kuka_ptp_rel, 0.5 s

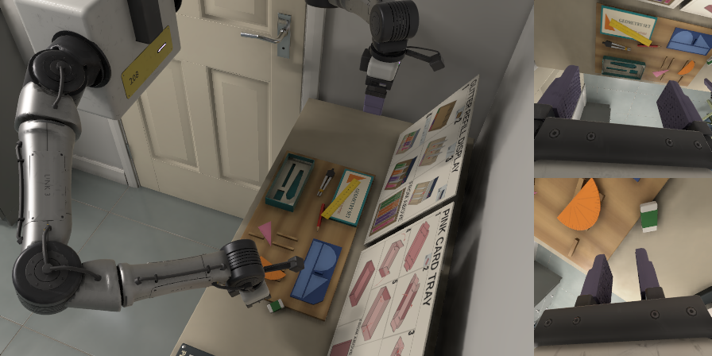R joints 57 60 -79 102 83 -65 -6, 470 -308 73, 0 27 -96, 70 -69 -19, 31. L joints 88 19 -73 76 84 -105 56, 603 84 348, 0 0 -100, 0 -100 0, 94. Torso joints 404. Base. Camera 705 -805 1048, -25 61 -75, 93 37 -1

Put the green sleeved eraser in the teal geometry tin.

R: PTP_REL {A1 -0.45, A2 0.48, A3 -0.21, A4 0.87, A5 -0.27, A6 0.31, A7 0.47}
L: PTP_REL {A1 -0.38, A2 0.47, A3 0.05, A4 1.34, A5 0.26, A6 -0.11, A7 0.88}
SET_base({forward 44.7, left 0.0, turn_left 0.00})
